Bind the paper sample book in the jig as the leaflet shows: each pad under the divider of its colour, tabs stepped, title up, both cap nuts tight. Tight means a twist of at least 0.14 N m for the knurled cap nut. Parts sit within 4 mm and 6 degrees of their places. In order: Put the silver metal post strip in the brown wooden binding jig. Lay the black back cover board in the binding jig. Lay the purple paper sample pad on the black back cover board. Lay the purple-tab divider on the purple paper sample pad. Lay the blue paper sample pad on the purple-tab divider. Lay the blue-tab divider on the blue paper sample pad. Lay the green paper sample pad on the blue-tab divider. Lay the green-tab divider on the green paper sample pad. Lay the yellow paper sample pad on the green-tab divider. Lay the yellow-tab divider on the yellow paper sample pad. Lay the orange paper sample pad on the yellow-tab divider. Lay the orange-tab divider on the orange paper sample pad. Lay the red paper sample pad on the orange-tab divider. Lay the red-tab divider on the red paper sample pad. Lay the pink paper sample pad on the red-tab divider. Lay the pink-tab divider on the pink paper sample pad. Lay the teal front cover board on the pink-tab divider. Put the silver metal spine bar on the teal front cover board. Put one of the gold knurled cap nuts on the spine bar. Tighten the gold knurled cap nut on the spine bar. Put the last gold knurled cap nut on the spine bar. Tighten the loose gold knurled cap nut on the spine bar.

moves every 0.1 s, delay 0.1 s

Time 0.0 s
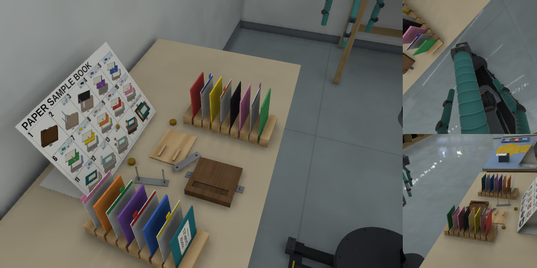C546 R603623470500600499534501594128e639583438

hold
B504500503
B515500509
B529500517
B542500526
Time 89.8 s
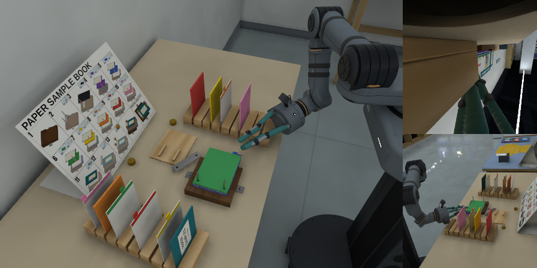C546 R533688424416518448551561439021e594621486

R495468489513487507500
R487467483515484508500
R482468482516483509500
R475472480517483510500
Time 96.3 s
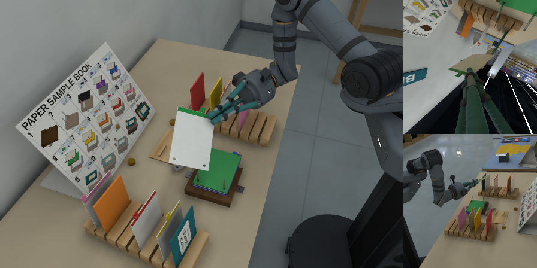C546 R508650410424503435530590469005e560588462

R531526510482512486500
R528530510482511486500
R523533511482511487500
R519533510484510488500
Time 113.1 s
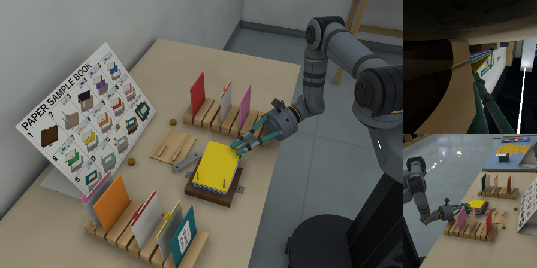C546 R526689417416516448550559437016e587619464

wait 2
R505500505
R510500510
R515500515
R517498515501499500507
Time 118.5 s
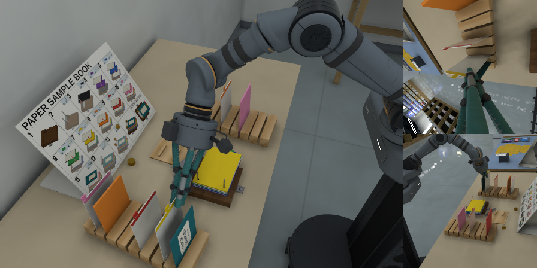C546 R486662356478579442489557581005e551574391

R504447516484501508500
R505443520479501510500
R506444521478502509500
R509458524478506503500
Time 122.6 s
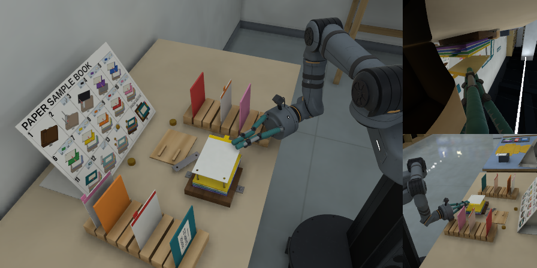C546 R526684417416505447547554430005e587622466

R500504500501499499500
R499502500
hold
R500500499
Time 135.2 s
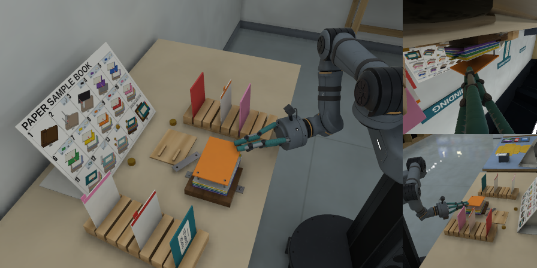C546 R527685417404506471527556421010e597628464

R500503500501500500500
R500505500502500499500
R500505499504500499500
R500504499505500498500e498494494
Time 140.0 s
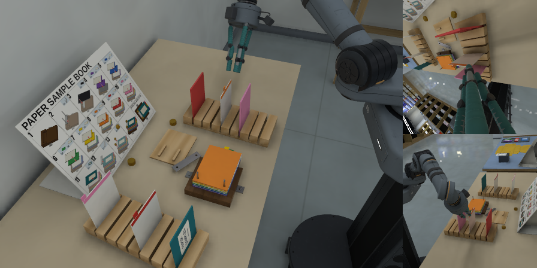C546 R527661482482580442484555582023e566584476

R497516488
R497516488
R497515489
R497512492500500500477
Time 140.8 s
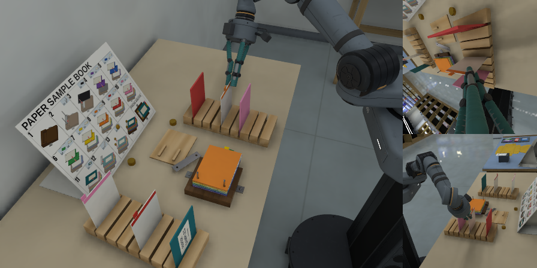C546 R525670476481579442484556581008e564587472

hold
hold
hold
hold
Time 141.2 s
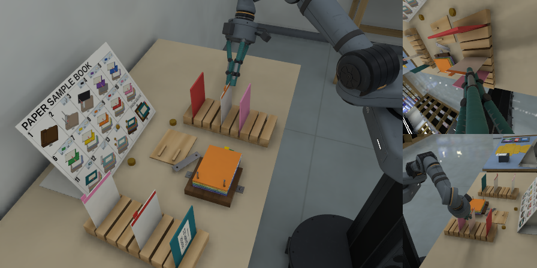C546 R524670476481579442484555582006e564587472

R500500499500500500500
hold
hold
hold
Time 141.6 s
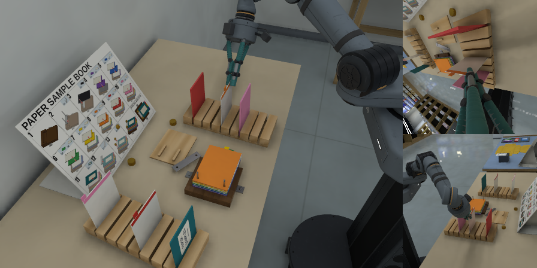C546 R524670476481580443484555582006e564587472

R500492501
R499482500
R498470497498500500500
R495464492495500502500
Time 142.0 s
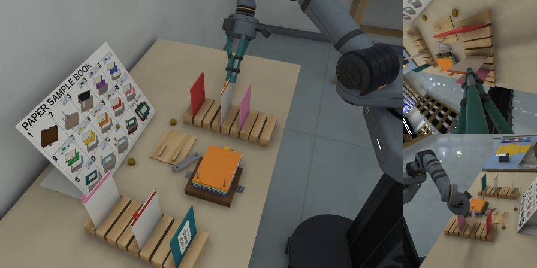C546 R524665476481579442484555582005e565585471

R489468479489501505500
R484475465481501507500
R481478457477502509500
R482479456476503508500e496511501
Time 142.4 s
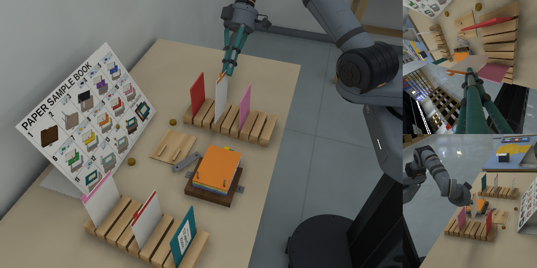C546 R519652465474565429480569570005e565580471

R489485460477507501500
R497493465479511494500
R503499470481513490500
R506502473482513488500
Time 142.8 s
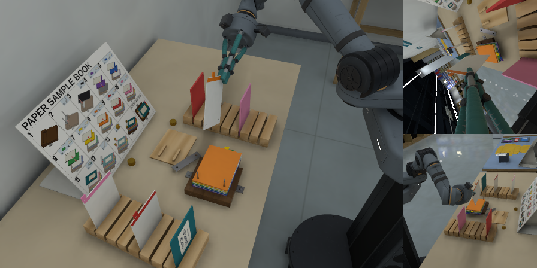C546 R515647449464540416489588547005e565583469

R508504476482512487500
R510505478482512487500
R511506480483513487500
R512506480483513487500
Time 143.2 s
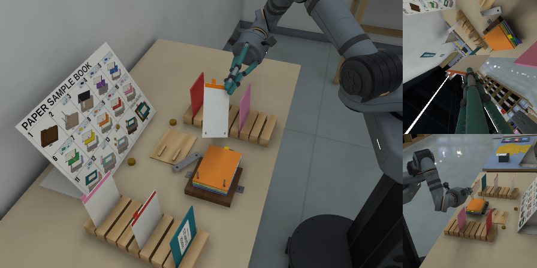C546 R519649438453525415513597521005e568585467

R513506480483512487500
R512507481483512487500
R511508482483512487500
R511509482483512487500
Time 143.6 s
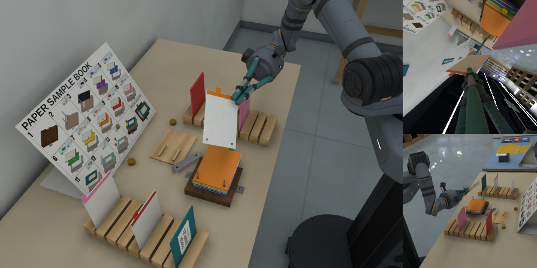C546 R524652430440513421533594491005e575587467

R509512483483513487500
R506516484483513487500
R502521487483512487500
R499525489483512487500
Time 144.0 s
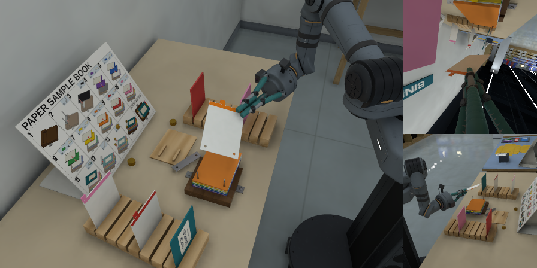C546 R527658423427506431545580460005e581593469

R497527492484512488500
R496528493486511488500
R497526494489508490500
R498523496493506493500
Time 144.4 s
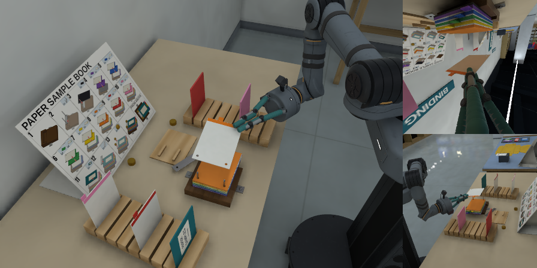C546 R526669419418504444548559435005e585607472

R498520499497503496500
R499516499499501498500
R500509500e501508496
hold
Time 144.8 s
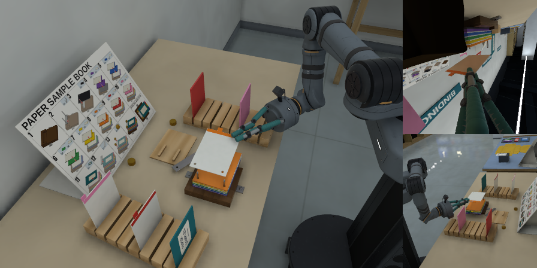C546 R525677418415505447548553430005e585616472

hold
hold
hold
hold
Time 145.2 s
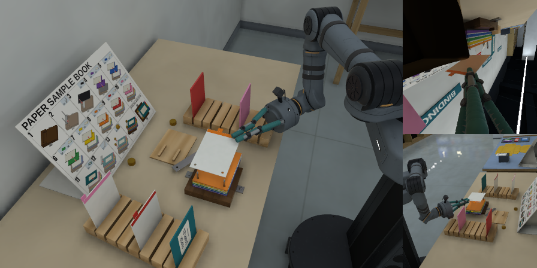C546 R525677419415506447548553430005e586616471

hold
R501505499
R502511498
R503514498501500501500
R503514498
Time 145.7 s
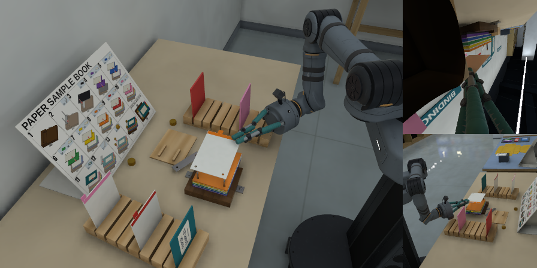C546 R526680418415506447548553430005e586618471

R502511499501500500500
R501508500
R500505500501499499500
hold
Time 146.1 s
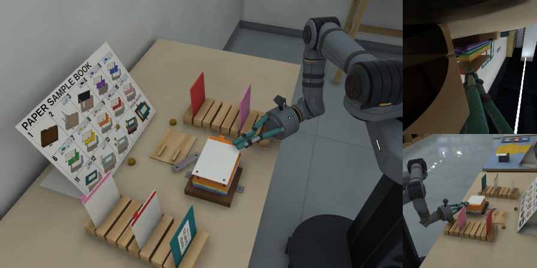C546 R527685418415505447547554431005e587624472

R499501500501500499500
R500501499
hold
R501500499
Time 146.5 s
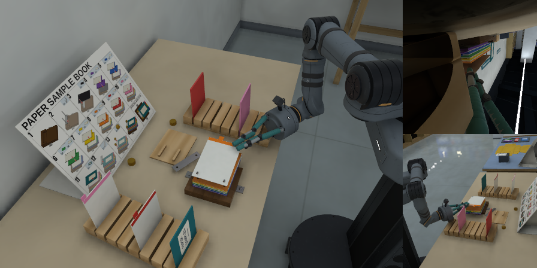C546 R526685418416507447548555432005e587623471

R501501500
hold
hold
R499501501501500500500
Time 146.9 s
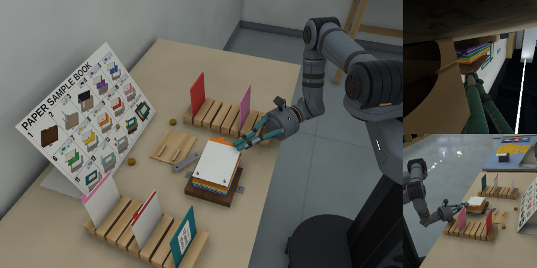C546 R527686417416507447548555431005e587624472

R499503500502500500500
R500505499502500499500
R500504499503500499500
R500502499505500498500
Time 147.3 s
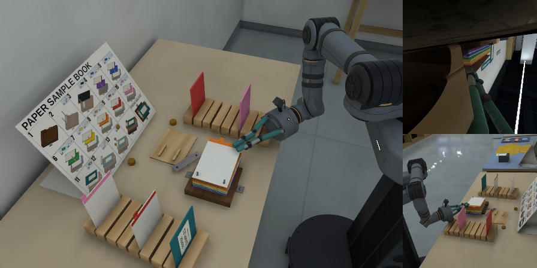C546 R527687417416509447548556433005e587624471

R500500499505500498500
R500499499503500499510
R500499500502500500500
hold
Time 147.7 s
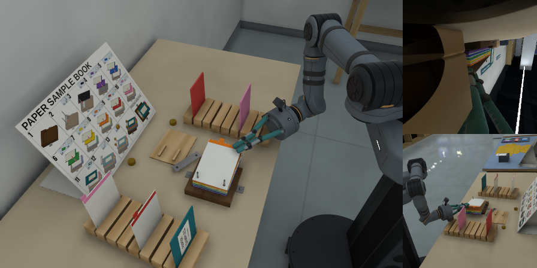C546 R527687417416514448550559436006e587620470

hold
hold
hold
R504500505
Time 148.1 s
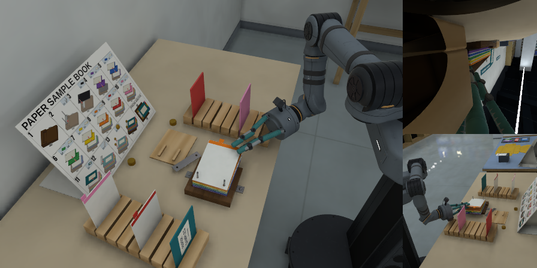C546 R527687417416514448549560437016e587620470

R509500510
R514500514
R516499514500500499507
R516489513500499500500
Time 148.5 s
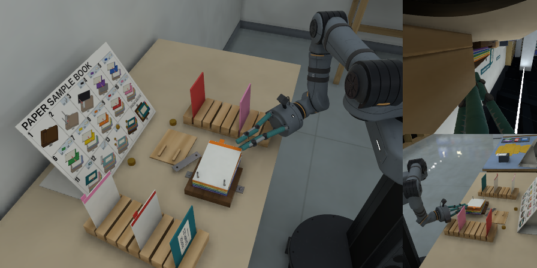C546 R531687422416514448549560437016e591619473

R515478512502498501500
R510469514508493503500
R505463516514488505500
R501459517517486507500
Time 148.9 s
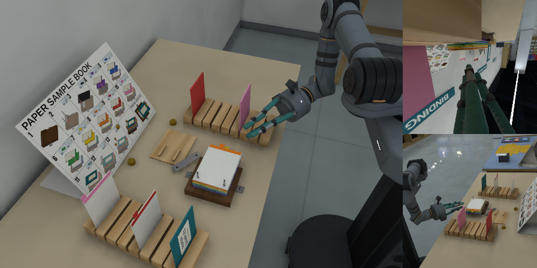C546 R536677428419517444552566445023e597609475

R499457518517485508500
R498460521518484508500
R495465524518484508500
R490470527517485508500
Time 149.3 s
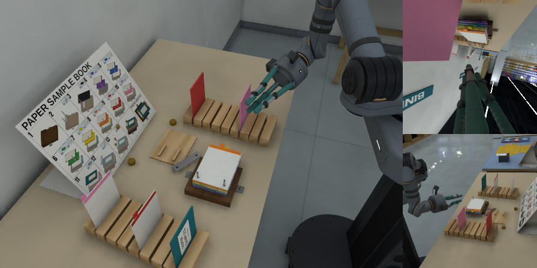C546 R536659436431527433554581478023e590585470

R486475531517485508500
R483481535518485509500
R479485538518485509500
R476488540518485508500
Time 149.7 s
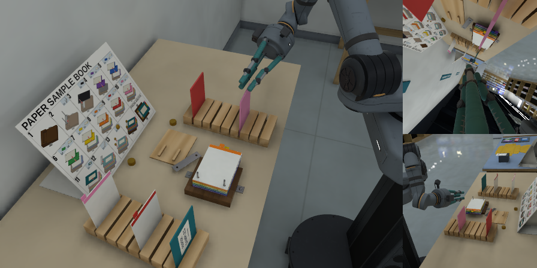C546 R531650450444540427545588513023e583575467

R475490541518485508500
R475491541518486508500
R475491541519486508500
R475493540519486509500
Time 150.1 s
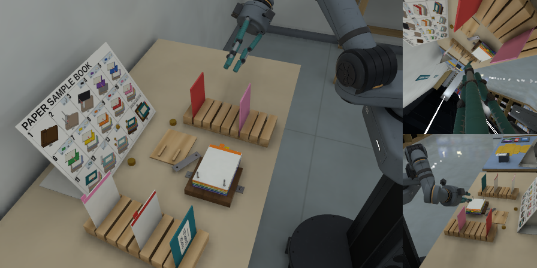C546 R521645468456554429530584545023e574576472

R476497538519486508500
R477504536519486508500
R478510532519486508500
R480515528518486508500
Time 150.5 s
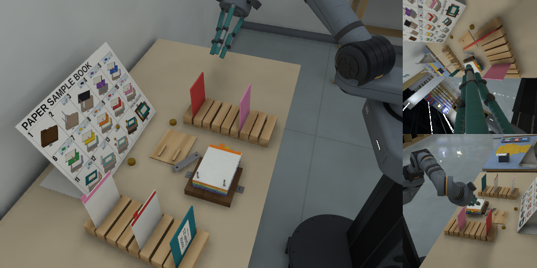C546 R511645484465569437508569572023e568582480

R481519524517487508500
R485524517513490506500
R488526510509494505500
R492524503505497503500
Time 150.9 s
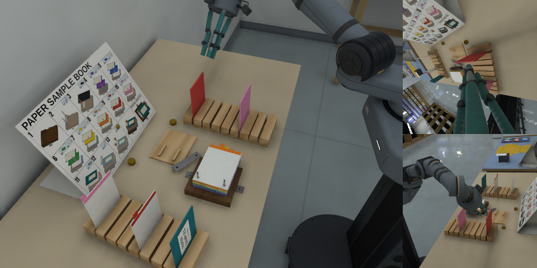C546 R505654493469579447488553584023e562590484

R495519498
R497511498e497506494
hold
hold
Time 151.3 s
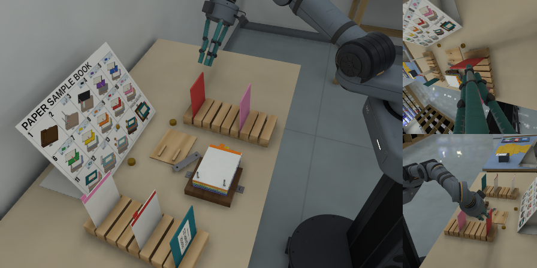C546 R503660493468579448486550585023e560594483

hold
R498506495
R496513490
R495517487
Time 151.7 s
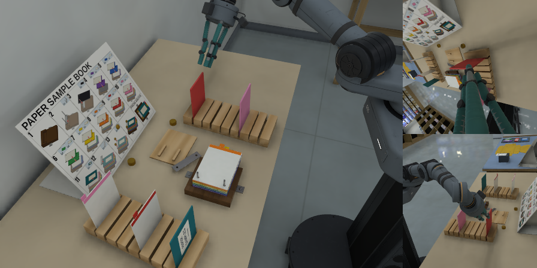C546 R502662491468579448486550585023e560594482

R496517487
R497516488
R498513491501500500490
R499507494501498499500
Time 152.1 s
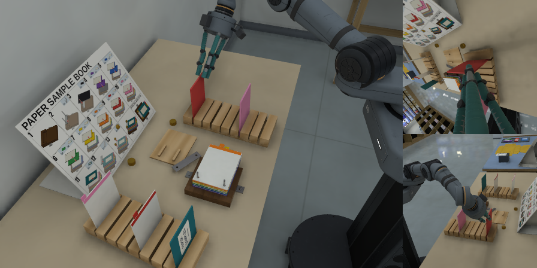C546 R501669486468579448486550585023e558596478

R501502497500497498500
R503500499499496498500
R504500500499495498500
R504501499499495499497
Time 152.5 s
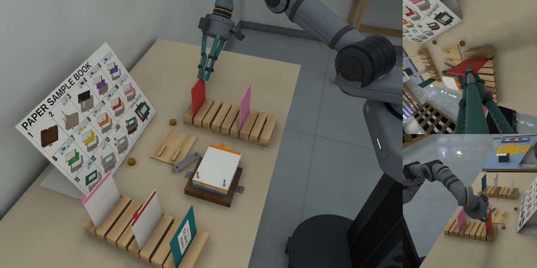C546 R501671485472580447483551585013e556597478

R503500499499496499500
hold
hold
hold
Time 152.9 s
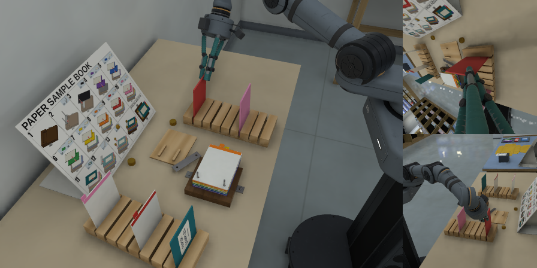C546 R502671484476580445480552583011e556598480

R500500499500500500494
R500500499500500500494
R500500500500500500494
hold
